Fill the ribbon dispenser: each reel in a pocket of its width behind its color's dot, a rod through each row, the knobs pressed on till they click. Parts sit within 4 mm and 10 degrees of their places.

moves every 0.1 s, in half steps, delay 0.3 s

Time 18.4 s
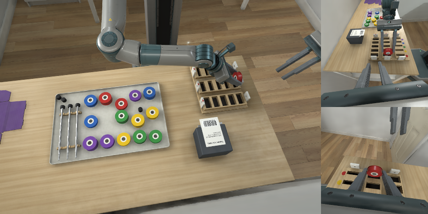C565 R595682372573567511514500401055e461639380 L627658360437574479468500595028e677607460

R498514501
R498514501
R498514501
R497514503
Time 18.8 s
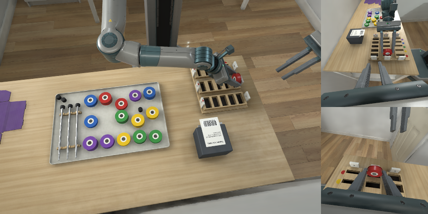C565 R595684372574567511514500401054e461640380 L627658360437574479469500595028e677607460

R497512503
R497508503
R499504503500500500515
R498500501500500500511
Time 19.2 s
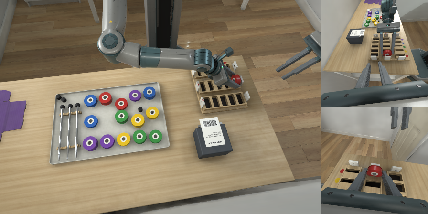C565 R595687372574567511514500401054e461642381 L627658360437574479469500595028e677607460

hold
hold
hold
hold
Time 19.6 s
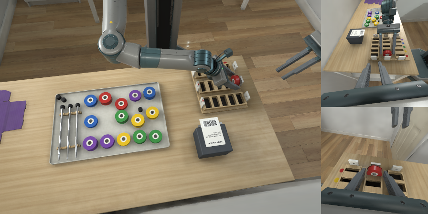C565 R595688371573567511514500401065e461642381 L627658360437574479469500595028e677607460

R499486503
R497474503
R490450501501500502500
R477434500500500506503
R447430495497500516500
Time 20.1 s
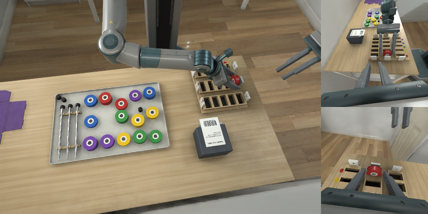C565 R595687371573567511514500401065e461642381 L627658360437574479469500595028e677607460

R414438492496498525500
R378456485495500535500
R352470484494500542500
R335484481494500549500e433408496
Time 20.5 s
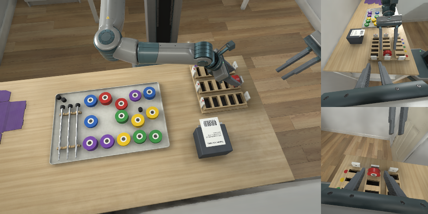C565 R591678371570570510514500401068e460636379 L627658360437574479469500595028e677607460

R328490480492500551500
R323494479493500553500
R321496480494500555500
R321496480494500555500
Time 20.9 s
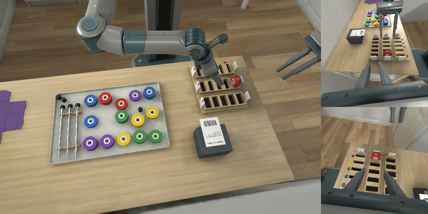C565 R565673367550586507514500401068e447619377 L627658360437574479469500595028e677608460

R321496480496500554500
R321496478493500553500
R321498478493498553500e460448514
R319500478494498555500
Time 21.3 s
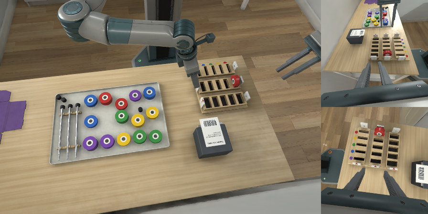C565 R541673364527596503514500401068e440610378 L627658360437574479469500595028e677608460

R319502478494500555500
R321502480494500555500
R319502480493500553500
R321502480493500553500
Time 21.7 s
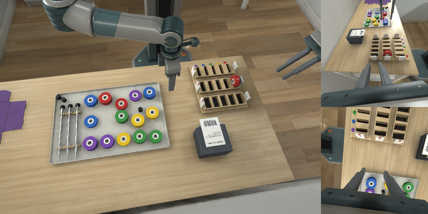C565 R510673360496600499514500401068e430601382 L627658360437574479469500595028e677608460

R321504480493500553500e465478516
R323508479493500553500e474466516
R326512480493500553500e477470514
R332520480492500551500e479486512
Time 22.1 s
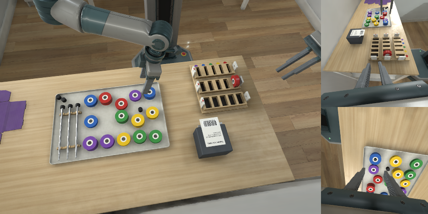C565 R482674356469595495514500401068e423597385 L627658360437574479468500595028e677608460

R345530482493500547500
R375542487495500540500
R408548490495500529500
R443546494498500518500
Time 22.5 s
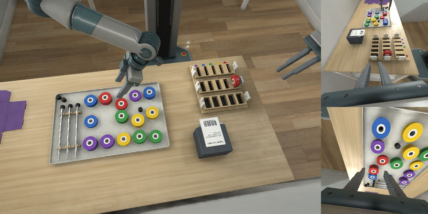C565 R456677352444583492514500401068e418594387 L627658360437574479468500595028e677607460

R470536498
R487522500499500504500
R494512502
hold
